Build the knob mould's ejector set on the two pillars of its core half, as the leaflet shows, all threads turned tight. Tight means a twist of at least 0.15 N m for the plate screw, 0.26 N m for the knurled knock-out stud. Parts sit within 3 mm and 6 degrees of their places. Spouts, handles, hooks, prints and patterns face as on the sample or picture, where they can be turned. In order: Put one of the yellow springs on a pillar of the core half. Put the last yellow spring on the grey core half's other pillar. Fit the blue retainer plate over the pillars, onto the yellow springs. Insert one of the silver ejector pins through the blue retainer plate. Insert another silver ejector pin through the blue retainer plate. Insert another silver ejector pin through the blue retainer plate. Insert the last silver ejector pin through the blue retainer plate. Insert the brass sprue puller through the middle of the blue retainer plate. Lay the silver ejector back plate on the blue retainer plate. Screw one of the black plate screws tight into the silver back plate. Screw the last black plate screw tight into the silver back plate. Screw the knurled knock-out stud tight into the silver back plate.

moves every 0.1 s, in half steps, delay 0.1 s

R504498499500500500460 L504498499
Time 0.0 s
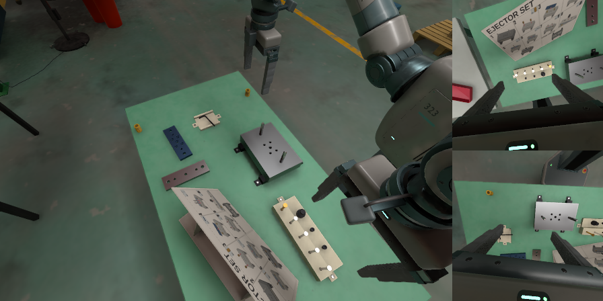C557 R522610394500600500536500407128e574531461 L553600270500600500463500593128e606545205

R503502504500502500460
R504510512500506500460
R503526530500514502460
R504546550500522502474
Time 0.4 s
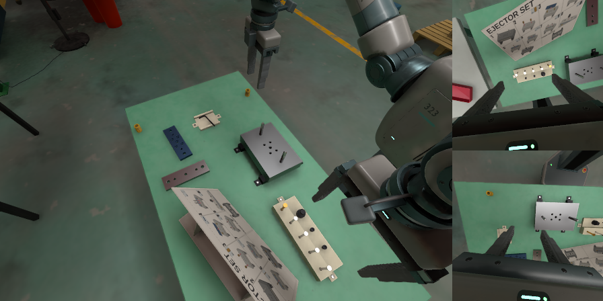C557 R523612395500600500534500406048e575532462 L553600270500600500463500593128e606545205

R506566570500532500500
R506582586500538500500
R506592594500542500500
R504596599502544500500
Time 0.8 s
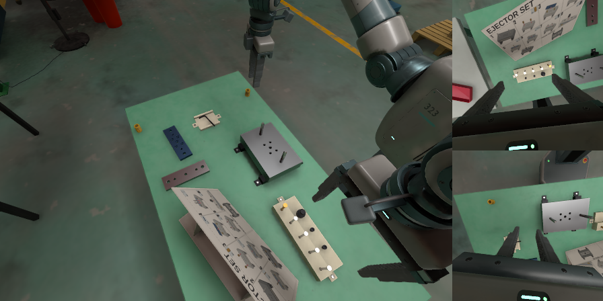C557 R523624408500600499516499401044e578543472 L553600270500600500463500593128e606545205

R505596601502544500500e531588562
R507596600502546500500e536584557
R507596600502546500500e541570550
R507596602502546502500e540548536
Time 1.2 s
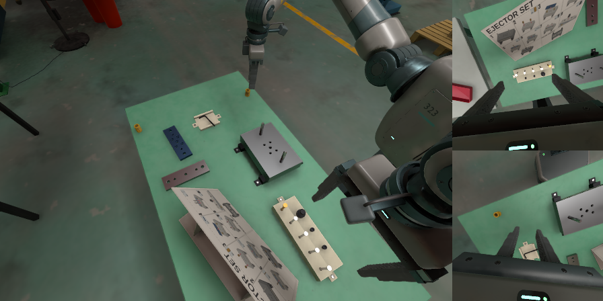C557 R523639423500600499492499400044e584557482 L553600270500600500463500593128e606545205

R505596603502544502500e538522524
R505596603502544502500e533506515
R507594600502544500500
R506592598502544500500
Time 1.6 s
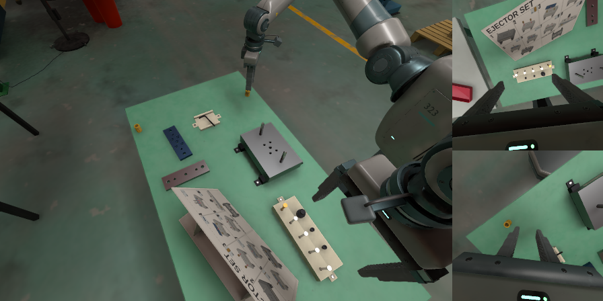C557 R523655439500600499468499405044e590559485 L553600270500600500463500593128e606545205

R507582588502540500500
R505570576502534502500
R506552558502526502500
R505536540502518502500
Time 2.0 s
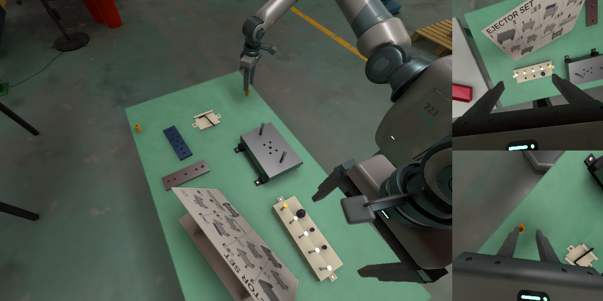C557 R524667452500600500450500413044e592560486 L553600270500600500463500593128e606545205

R504520524
hold
R503502504500502500500
R502498502
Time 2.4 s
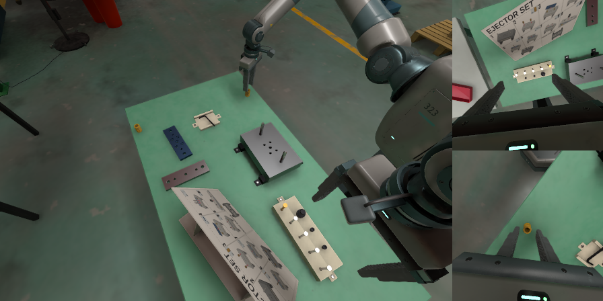C557 R524670455500600500446500416044e592560486 L553600270500600500463500593128e606545205

hold
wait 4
R506496497
R506494497
hold
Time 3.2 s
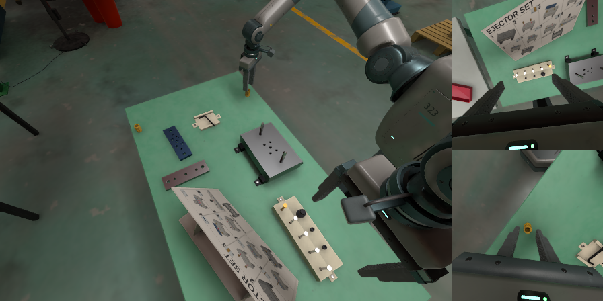C557 R524670455500600500446500416044e592560486 L553600270500600500463500593128e606545205

hold
hold
R502500500
R500510500
R500522500
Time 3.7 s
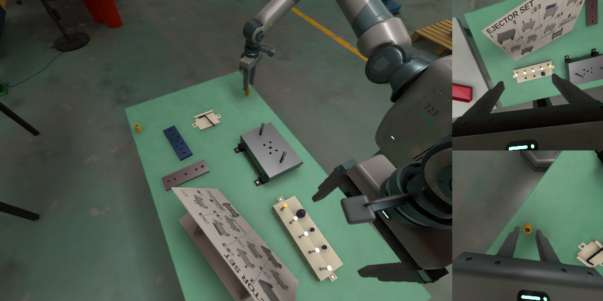C557 R524669455500600500446500416044e592560486 L553600270500600500463500593128e606545205

R500534500
R500538500
R502538500
R502532500
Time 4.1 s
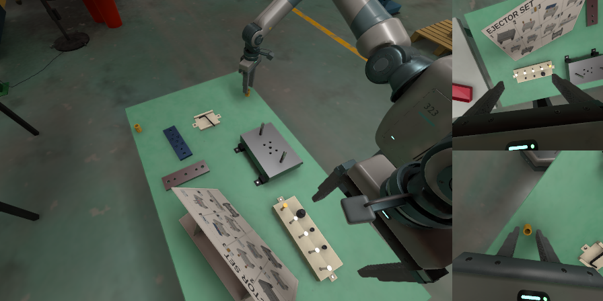C557 R524675455500600500446500416044e590564486 L553600270500600500463500593128e606545205

R502520500
hold
hold
R502498498500500500460
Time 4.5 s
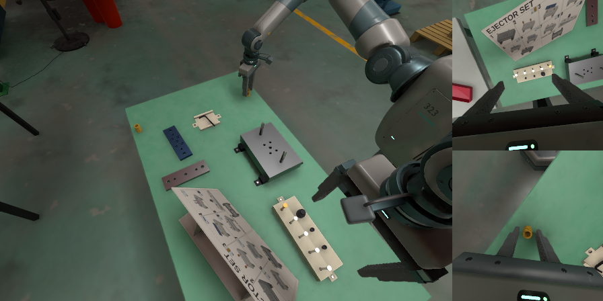C557 R524678455500600500446500416044e589565487 L553600270500600500463500593128e606545205

R502498500500500500460
R502498500500500500464
hold
hold
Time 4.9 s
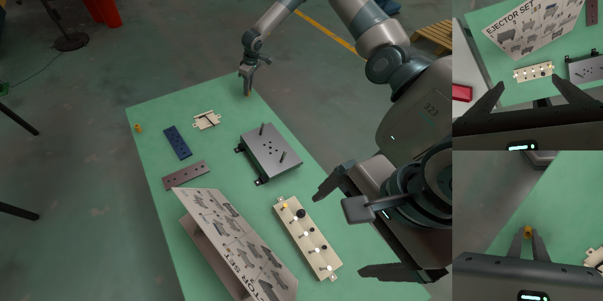C557 R524678455500600500446500416021e589566487 L553600270500600500463500593128e606545205

hold
R504486499
R504472497
R504444489500502502500
R506422475500504502500
R509414444500510500500
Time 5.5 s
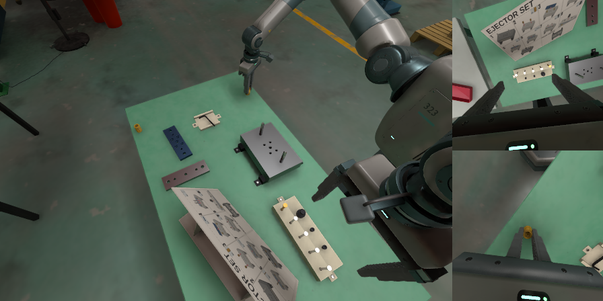C557 R524672454500600500445500416021e591562486 L553600270500600500463500593128e606545205

R514420411500516500500
R516430386500522500500
R516436374498524500500
R517438371498526500500e458528493
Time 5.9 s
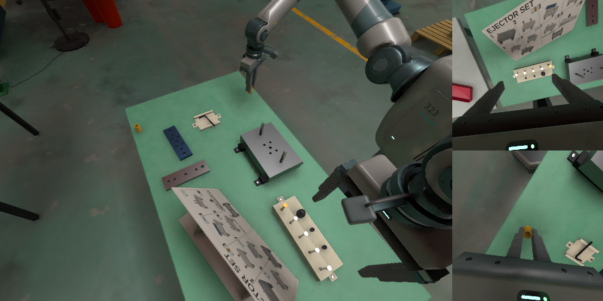C557 R525661439499600501437500422021e589560485 L553600270500600500463500593128e606545205

R519440371498524500500e448538490
R520444377498524500500e438528480
R517446382498522500500e434500468
R517446384498524500500e433452448
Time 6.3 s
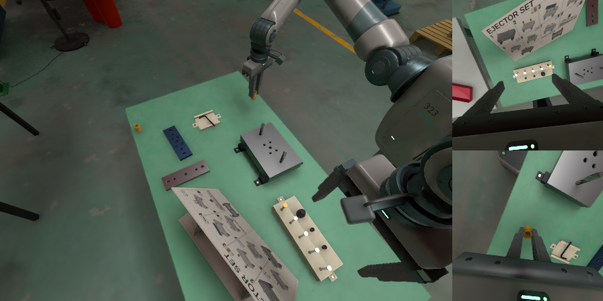C557 R528652419499600501428500431021e581563483 L553600270500600500463500593128e606545205

R517444380498524500500
R517442371498524500500
R518442365498524498500
R518444365498524498500
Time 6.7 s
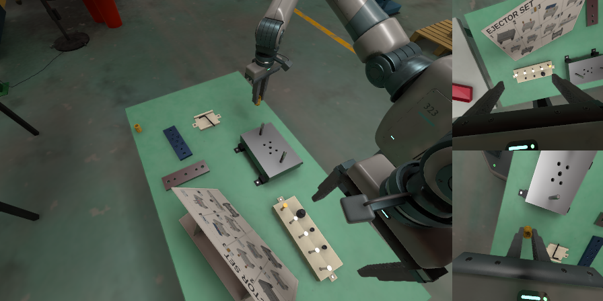C557 R530643401499600501419500441021e571548470 L553600270500600500463500593128e606545205

R519450369496524499500
R517468384496522501500
R514490402496518501500
R511508431498512500500
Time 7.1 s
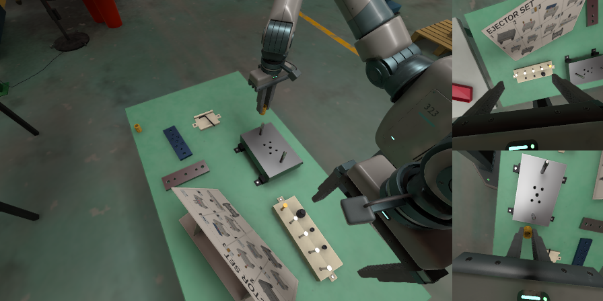C557 R532638382500600501413500451021e563534453 L553600270500600500463500593128e606545205

R507518458
R503518481
hold
R502504498
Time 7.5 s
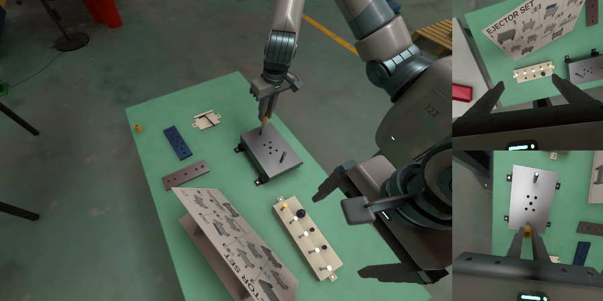C557 R533640377500600500411500454021e559532447 L553600270500600500463500593128e606545205

hold
hold
R502500500
R502506500
R500514502
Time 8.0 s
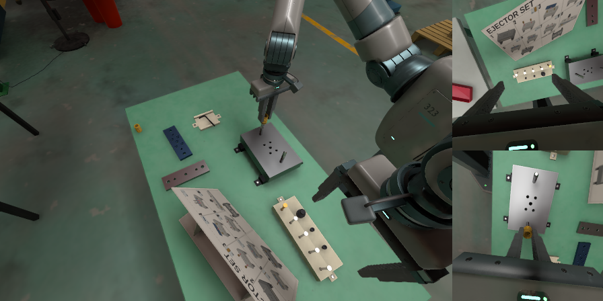C557 R533641377500600500411500454021e559532447 L553600270500600500463500593128e606545205

R502530502
R502544502
R502558500
R502564500
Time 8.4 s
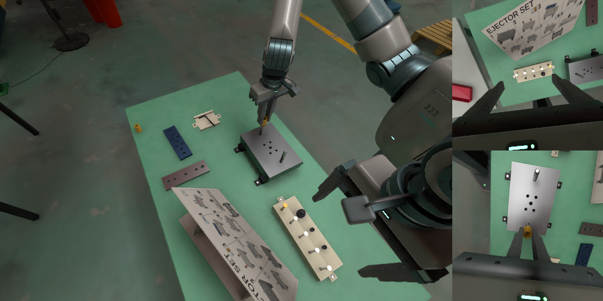C557 R533647378500600500411500454021e556534446 L553600270500600500463500593128e606545205

R502568500
R504566499
R504556499
R504542499
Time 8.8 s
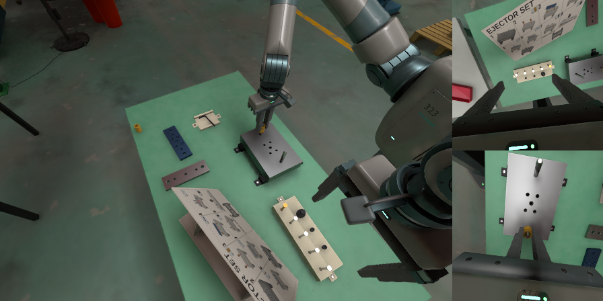C557 R533658378500600500411500454021e550538443 L553600270500600500463500593128e606545205

R502524500
hold
hold
hold
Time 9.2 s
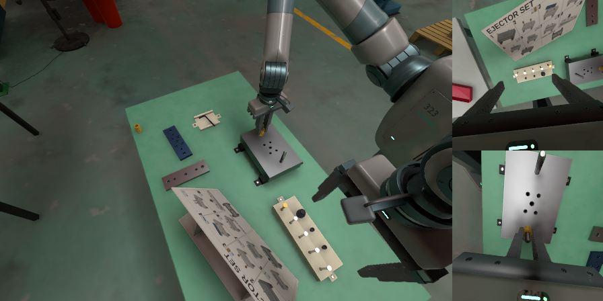C557 R533661378500600500411500454021e548540442 L553600270500600500463500593128e606545205

hold
hold
R502498500500500500517
hold
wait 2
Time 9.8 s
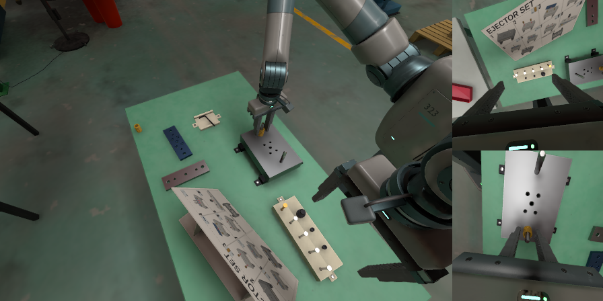C557 R533661378500600500411500454038e548540442 L553600270500600500463500593128e606545205

R504498499
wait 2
R502486500
R502472500
R502442500
R504414499
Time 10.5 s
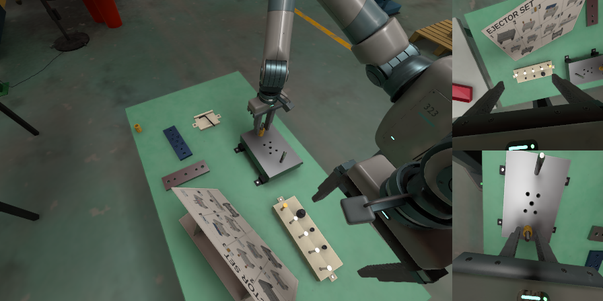C557 R533658378500600500411500454038e550538443 L553600270500600500463500593128e606545205

R502390498
R504378499
R504384497
R504400499
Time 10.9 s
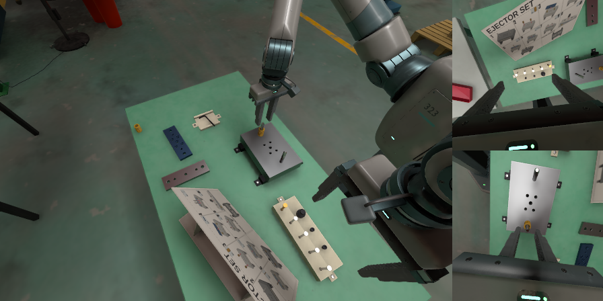C557 R533640378499600500411499454038e559532448 L553600270500600500463500593128e606545205

R504426499
R502450500
R502472500
R502486500
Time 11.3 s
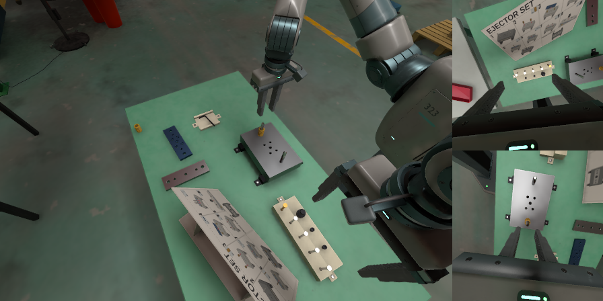C557 R533631378500600500411500454038e564529449 L553600270500600500463500593128e606545205

hold
hold
hold
B500498501
B499492505
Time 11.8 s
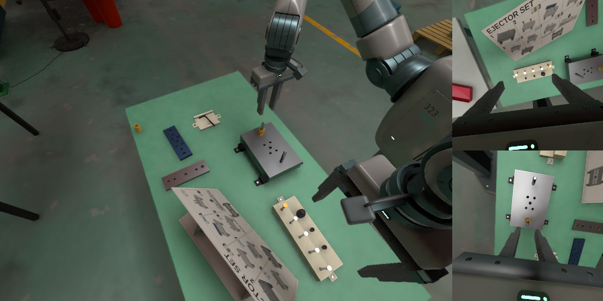C557 R533630378500600500411500454038e564529449 L553600270500600500463500593128e606545205

B499483510
B498474515
B498465520
L499498506 B497456525
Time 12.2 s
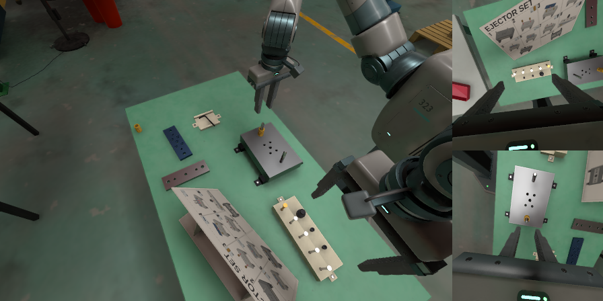C557 R529630381500600500413500450038e557529455 L553600274500600500460500591128e609545212

B497449529
B497443533
B497438536
B497433539
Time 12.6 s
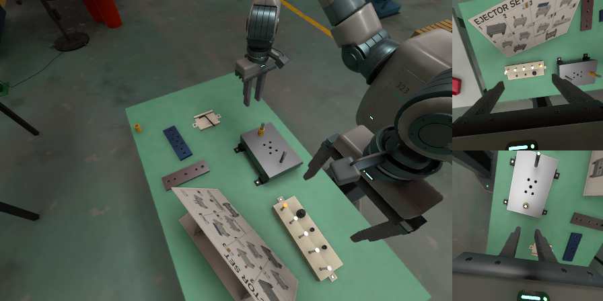C557 R518630390500600500418500442038e539529466 L552600287500600500451500587128e613545230

B497430540
B498427542
B497426542
B497427542
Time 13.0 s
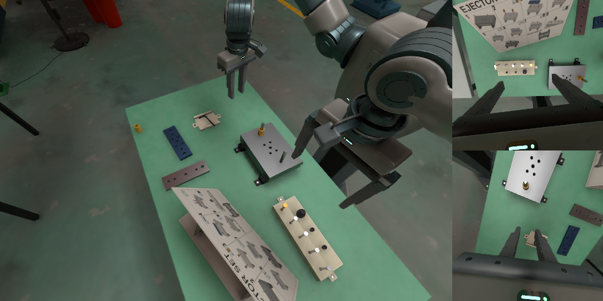C557 R502630401500600500426500433038e514529478 L548600302500600500441500581128e616545252

B497429541
B497431540
B497435538
B497440535
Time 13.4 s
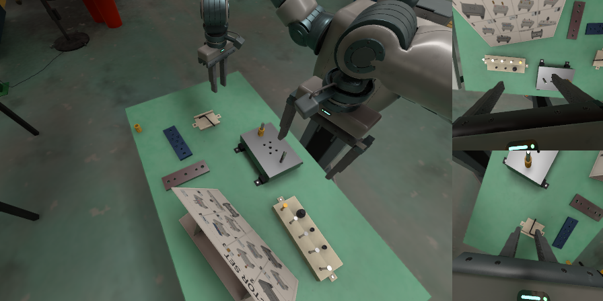C557 R486630409500600500434500425038e490529487 L544600316500600500432500574128e617545274

B497447531
B497453527
B498461523
B499469518
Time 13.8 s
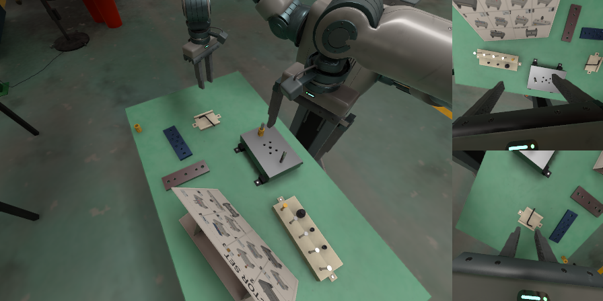C557 R475630413500600500440500420038e472529491 L539600325500600500427500568128e616545290

B499478513
B499487508
hold
hold
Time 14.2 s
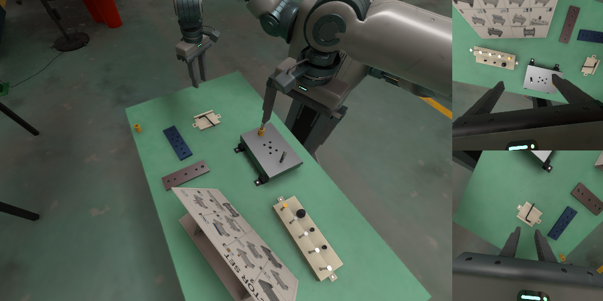C557 R471630414500600500442500418038e466529492 L538600328500600500425500566128e616545294

hold
hold
hold
hold
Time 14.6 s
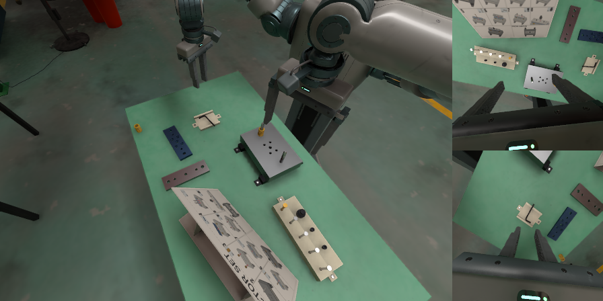C557 R471630414500600500442500418038e466529492 L538600328500600500425500566128e615545294

hold
R500496500
R494492501498502502500
R486490502496504503500
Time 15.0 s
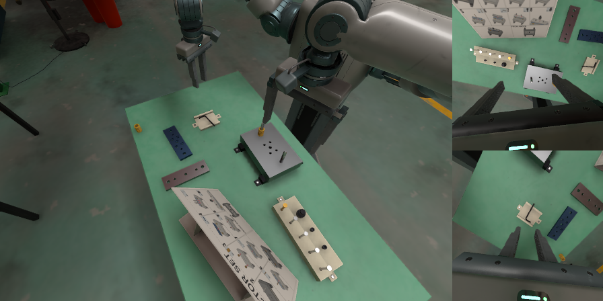C557 R471630414500600500442500418038e466529493 L538600328500600500425500566128e615545294

R479486506494508503500
R471484509494510503500e504504524
R463480510492512503500e507504527
R457478511492514503500e508506533
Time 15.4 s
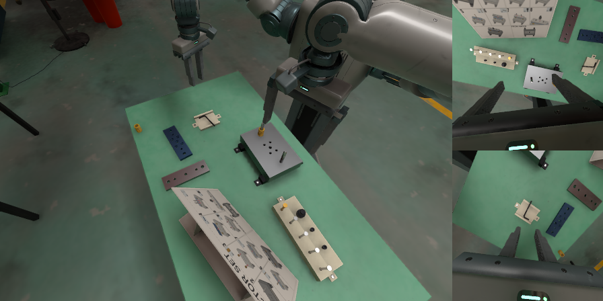C557 R467628415498600497439497421038e467530497 L538600328500600500425500566128e615545294

R449474512490514504500e509510539
R444472517488516504500e510514545
R439470522489518506500
R433470525487520506500
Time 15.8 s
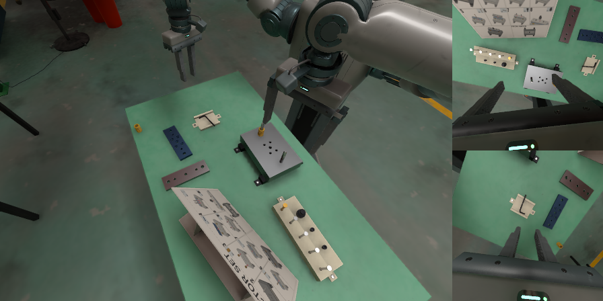C557 R458624417496600491432491427038e469532505 L538600328500600500425500566128e615545294

R430468530487522504500e509526557
R425468535485524505500e510532561
R423470539484524503500e512534563
R420472544482524503500e512540563 L504498499
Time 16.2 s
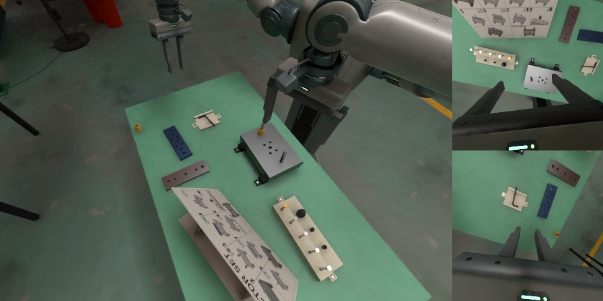C557 R446620422493598484424484437038e470537515 L538600328500600500425500566128e615545294

R420476546482526503500
R419478550482526503500
R419484552482526501500
R420490554482524499500
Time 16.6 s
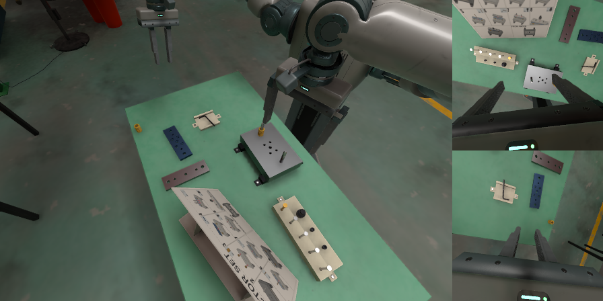C557 R433616430490596475416478450038e472546526 L538600328500600500425500566128e615545294

R420496556481524497500
R424502553479524497500
R425510551481524495500
R429518546481522495500e493580534
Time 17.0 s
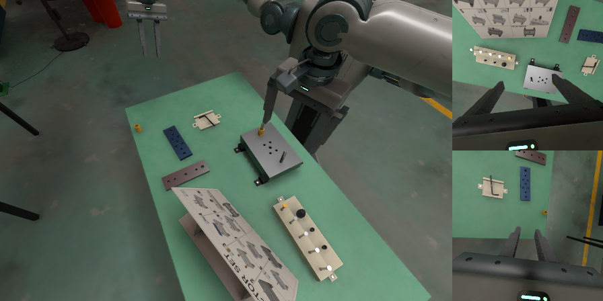C557 R420617438488593466410475464038e472558534 L538600328500600500425500566128e615545294

R432524540483520493500e488584524
R434532531483518493500e482590515
R439538522482516491500e479594508
R441544514482514491500e475592498
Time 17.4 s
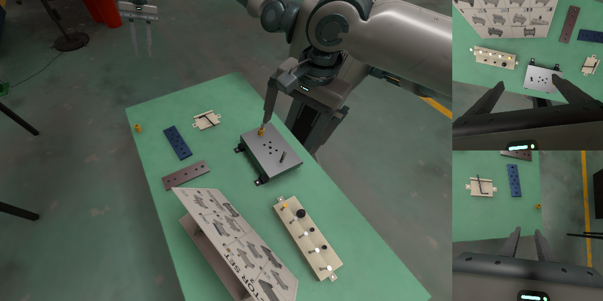C557 R409621443488590458406476476038e471571538 L538600328500600500425500566128e615545294

R446546505484512490500e472594490
R453548496486510490500e466594481
R459550485490508487500
R463550474491506485500
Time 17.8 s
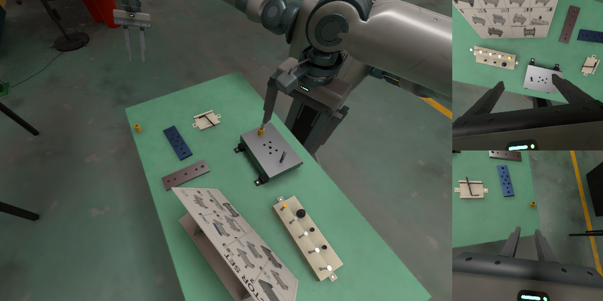C557 R401629444491586451403480483038e467585536 L538600328500600500425500566128e616545294

R470550464495504485500
R474548456495504485500e454570443
R479542449498502486500e455560437
R483534444500500486500e454546429
